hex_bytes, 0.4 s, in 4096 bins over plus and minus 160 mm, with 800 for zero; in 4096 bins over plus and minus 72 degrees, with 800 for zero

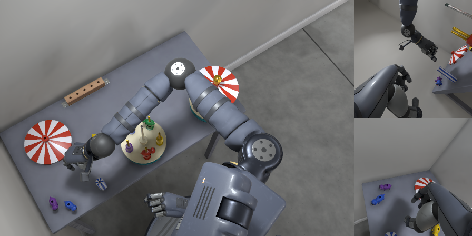R -277 1287 291, 1 97 -24, -96 7 27, 21, tips 15 22 124, 15 72 126, 6 43 74, -10 40 66, -22 39 59. L -35 1286 171, -79 60 -15, 62 75 -24, 25, tips 16 -19 107, 17 -75 107, 6 -43 74, -10 -40 66, -21 -39 59. Base. Camera 2216, 4 94 35, 100 -4 0

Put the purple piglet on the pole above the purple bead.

99E98B9BC8377E6639C76800800800800800800800800800800800800800800800800800800800800800BD3800800800800800800800800800800800800800800800800800800
